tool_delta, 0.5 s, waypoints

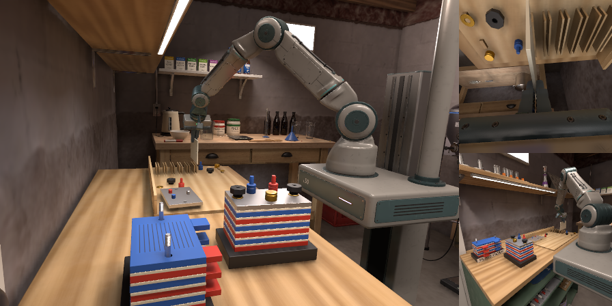R -149 165 1273, -17 82 54, -96 0 -30, 3. Base. Camera 1180, 1 17 99, 100 -4 0

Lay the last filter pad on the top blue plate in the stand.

R582523359490495501497 B500500500
